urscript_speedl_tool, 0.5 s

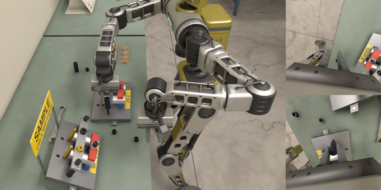R -148 822 929, -1 100 1, -100 -1 -2, 21. L 39 752 658, 0 100 0, -100 0 -2, 26. Base. Camera 924, 0 65 76, 100 0 0

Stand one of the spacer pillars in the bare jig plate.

speedl(in_tool([0.000, 0.000, 0.071, 0.00, 0.00, 0.00]), a=5) # right
rq_move(255) # right
speedl(in_tool([0.000, 0.000, 0.000, 0.00, 0.00, 0.00]), a=5) # left
rq_move(195) # left
set_base([0.000, 0.000, 0.000])
